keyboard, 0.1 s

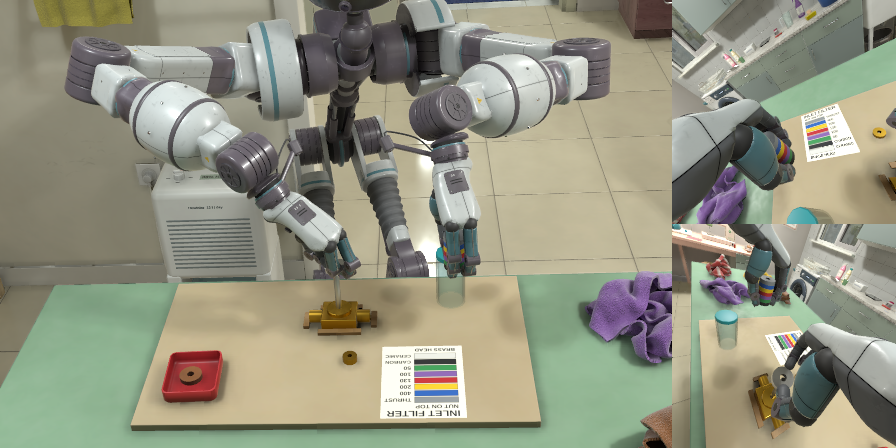R -78 968 1350, 18 97 15, 67 -1 -74, 17, tips 25 32 134, 26 83 135, 9 56 80. L 133 927 1303, 1 100 -1, -24 1 97, 29, tips 22 -34 153, 33 -82 154, 10 -84 154. Camera 1103, -4 54 84, 100 8 0

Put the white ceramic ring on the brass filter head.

R> f2 w1 x15 L> x15
